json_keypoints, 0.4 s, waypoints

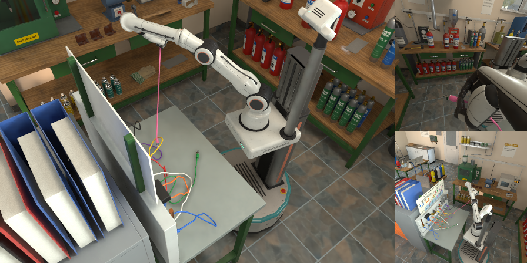R 398 -565 338, -17 -45 -88, -94 34 1, 0, tips 25 56 155, 27 75 158, 9 64 89, -15 62 79, -31 59 72. Base. Camera 831 952 1409, -26 -58 -77, -92 39 1
{"arm": {"points": [417.6, -511.1, 442.9, 407.0, -568.4, 337.6, 388.2, -561.7, 337.7], "thumb": [25.2, 56.3, 155.4], "index": [26.9, 74.7, 158.0], "middle": [9.3, 63.8, 88.8], "ring": [-14.7, 61.6, 79.4], "little": [-31.2, 59.2, 72.2]}, "base": [0.0, 0.0, 0.000]}

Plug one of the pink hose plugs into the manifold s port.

{"arm": {"points": [417.9, -513.2, 444.8, 408.2, -571.7, 340.0, 389.4, -565.1, 339.9], "thumb": [26.3, 72.0, 146.8], "index": [29.4, 59.3, 148.4], "middle": [9.3, 63.9, 88.8], "ring": [-15.0, 62.1, 79.0], "little": [-30.2, 58.7, 72.7]}, "base": [-0.1, 0.0, 0.000]}
